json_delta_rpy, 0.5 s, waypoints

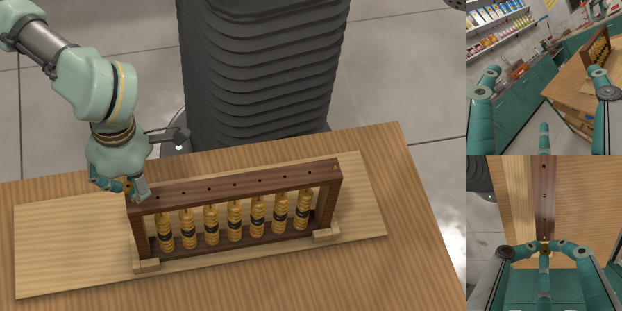R 497 -388 1095, 0 0 -100, 78 -63 0, 14, tips 0 -14 146, 13 8 146, -13 7 146. L 463 327 1140, 67 -74 -7, -74 -67 -4, 142, tips 0 82 147, 71 -41 147, -71 -41 147. Camera 1042 -401 2013, -50 17 -85, 31 95 0

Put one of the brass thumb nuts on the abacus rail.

{"right": {"position": {"x": -0.7, "y": -0.1, "z": -18.3}, "grip": 0.00, "thumb": {"thumb_x": 0.0, "thumb_y": 7.5, "thumb_z": -3.8}, "index": {"index_x": -11.6, "index_y": -5.6, "index_z": -6.0}, "middle": {"middle_x": 11.3, "middle_y": -5.4, "middle_z": -6.0}}, "left": {"position": {"x": 0.1, "y": 0.1, "z": -0.1}}}
